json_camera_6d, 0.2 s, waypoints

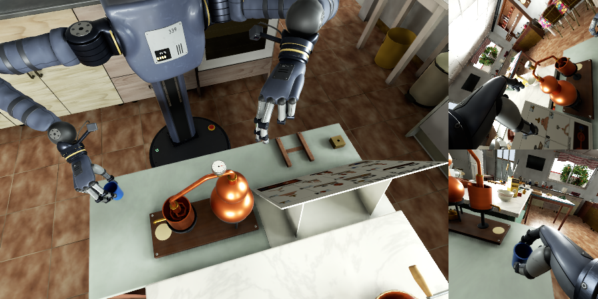R -358 127 793, 50 56 66, 15 69 -71, 37, tips 15 20 124, 24 73 125, 7 73 125, -10 42 56, -22 41 51. L 109 -55 558, 10 79 61, 56 -55 62, 90, tips 15 6 124, 24 -99 126, 7 -99 125, -10 -40 66, -21 -39 59. Camera 834, -2 -51 -86
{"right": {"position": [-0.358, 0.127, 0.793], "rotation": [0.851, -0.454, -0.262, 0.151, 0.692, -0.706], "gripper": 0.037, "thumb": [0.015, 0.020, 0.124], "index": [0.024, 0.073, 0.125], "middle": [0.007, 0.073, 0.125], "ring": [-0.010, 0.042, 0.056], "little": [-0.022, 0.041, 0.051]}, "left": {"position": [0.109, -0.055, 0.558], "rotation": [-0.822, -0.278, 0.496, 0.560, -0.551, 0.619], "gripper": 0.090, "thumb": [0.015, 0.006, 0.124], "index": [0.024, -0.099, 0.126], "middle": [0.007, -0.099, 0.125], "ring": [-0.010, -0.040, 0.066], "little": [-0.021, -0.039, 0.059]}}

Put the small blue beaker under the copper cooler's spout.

{"right": {"position": [-0.316, 0.145, 0.766], "rotation": [0.866, -0.415, -0.279, 0.102, 0.693, -0.713], "gripper": 0.023, "thumb": [0.017, 0.038, 0.120], "index": [0.023, 0.064, 0.124], "middle": [0.006, 0.065, 0.123], "ring": [-0.010, 0.042, 0.056], "little": [-0.021, 0.041, 0.051]}, "left": {"position": [0.110, -0.054, 0.558], "rotation": [-0.822, -0.279, 0.496, 0.560, -0.552, 0.618], "gripper": 0.090, "thumb": [0.015, 0.006, 0.124], "index": [0.024, -0.099, 0.125], "middle": [0.007, -0.100, 0.125], "ring": [-0.010, -0.041, 0.066], "little": [-0.021, -0.039, 0.059]}}
